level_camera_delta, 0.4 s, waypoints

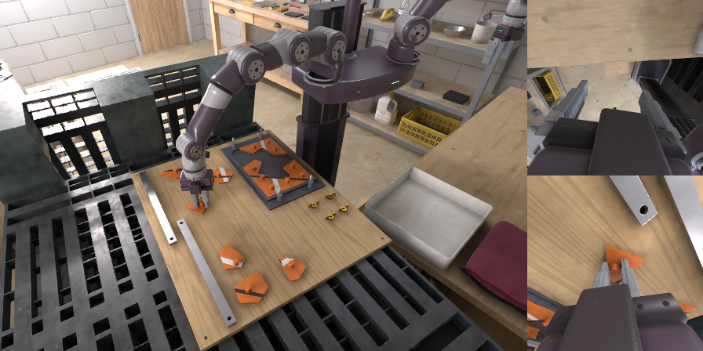R -212 737 727, 0 100 0, -100 0 0, 23. L 893 466 1228, 0 100 0, -89 0 -45, 94. Base. Camera 1672, -1 65 76, 100 1 0

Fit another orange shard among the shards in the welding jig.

R500493501500500500477 L500500500500500500500 B500500501
